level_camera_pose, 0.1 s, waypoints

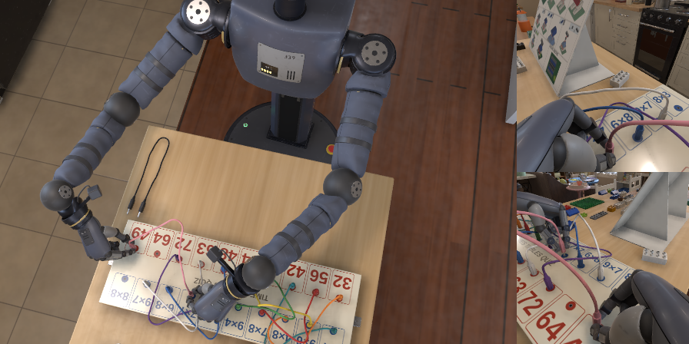R -340 1227 290, 57 82 9, 14 1 -99, 0, tips 15 37 124, 16 58 126, 7 45 63, -10 43 56, -22 42 51. L -175 1225 168, -51 81 29, 50 1 87, 0, tips 14 -36 125, 16 -56 126, 7 -45 63, -10 -43 56, -22 -42 51. Base. Camera 1291, -1 93 37, 100 1 0
R415807323557582509514501401000t500500500i500500500m500500500r500500500l500500500 L456806292449581529550501587000t500500500i500500500m500500500r500500500l500500500 B500500500

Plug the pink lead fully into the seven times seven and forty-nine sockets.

R415808323557582509514502401000t502518493i503481493r500499501l501500501 L456808292449581529550500587000t503480493i503519492m500500501l501501501
